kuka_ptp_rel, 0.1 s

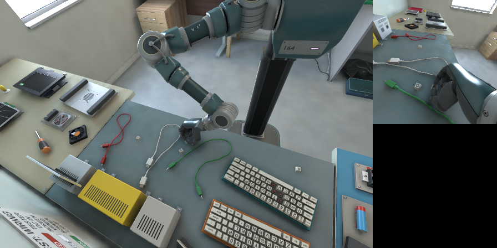R joints 77 62 -113 122 -132 108 20, 390 -348 6, 39 -26 -88, -54 -84 0, 3, tips 18 32 107, 18 57 108, 7 44 71, -10 40 63, -22 40 57. Torso joints 659. Base. Camera 727 -189 629, -55 -23 -80, -24 96 -12

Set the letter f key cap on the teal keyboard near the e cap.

PTP_REL {A1 1.03, A2 -0.98, A3 0.04, A4 1.86, A5 -1.22, A6 1.23, A7 -1.41}
GRIP(0.3)
